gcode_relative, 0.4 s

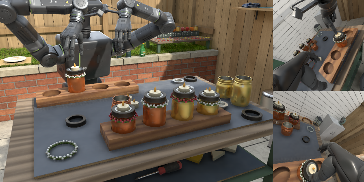R 384 -187 1071, 1 -1 -100, 65 -76 1, 84, tips 15 -3 124, 24 97 125, 6 97 126, -10 40 66, -22 39 59. L 361 53 1078, 1 -1 -100, -75 66 -1, 75, tips 15 -2 124, 24 -91 125, 6 -92 125, -10 -41 66, -21 -39 60. Base. Camera 1336 -567 1290, -75 55 -36, 59 81 0

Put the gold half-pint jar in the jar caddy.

T1 G91 G1 X4.6 Y1.2 Z4.5 A-0.2 B0.2 C13.0 S84.2
T2 G91 G1 X-0.1 Y-0.4 Z0.0 A0.0 B0.0 C0.0 S74.4
